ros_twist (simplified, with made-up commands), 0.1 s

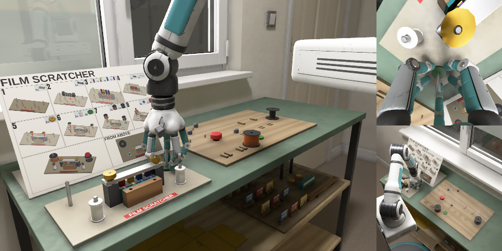R 382 415 790, 0 0 -100, 98 21 0, 41, tips 0 -29 147, 27 -9 146, 17 23 146, -17 23 146, -27 -9 146. Base. Camera -280 626 1103, 88 -37 -29, -39 -92 -2

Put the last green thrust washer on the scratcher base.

twist: {linear: {x: -0.001, y: 0.002, z: 0.004}, angular: {x: 0.00, y: 0.00, z: 0.00}}
gripper: {position: 0.043}
thumb: {thumb_x: 0.000, thumb_y: -0.011, thumb_z: -0.004}
index: {index_x: 0.000, index_y: 0.000, index_z: 0.000}
middle: {middle_x: 0.000, middle_y: 0.000, middle_z: 0.000}
ring: {ring_x: 0.000, ring_y: 0.000, ring_z: 0.000}
little: {little_x: 0.000, little_y: 0.000, little_z: 0.000}
cmd_vel: {linear: {x: 0.000, y: 0.000}, angular: {z: 0.00}}
